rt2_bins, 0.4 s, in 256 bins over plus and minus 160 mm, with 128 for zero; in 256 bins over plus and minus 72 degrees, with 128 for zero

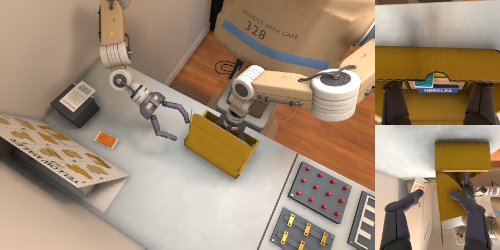R 439 -141 135, 4 88 -47, -100 7 5, 55, tips 0 -38 146, 0 34 146. L 357 -2 17, 22 0 -97, 0 100 0, 126, tips 0 73 146, 0 -71 147. Base. Camera 704 33 873, -36 -20 -91, -50 87 1

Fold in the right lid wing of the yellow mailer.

0 126 151 131 128 128 128 170 128 137 128 128 122 128 128 128 128 128 128 128 28 128 128 128 128 128 128 128 128 128
